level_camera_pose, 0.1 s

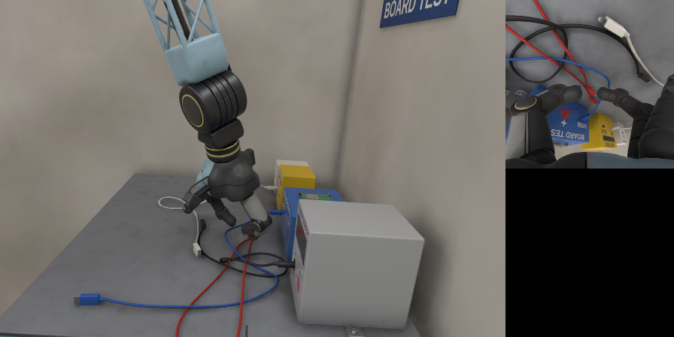R -1 339 704, 20 93 30, -73 -6 68, 23, tips 0 -24 158, 30 125 157, 0 22 160, -30 125 157. Camera 378, 2 29 96, 100 -7 0
R500585426520593530427494568023t500500500i500500500m500500500r500500500

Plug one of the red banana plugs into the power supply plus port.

R500585426520593530426494567020t500501500i500501500m500499500
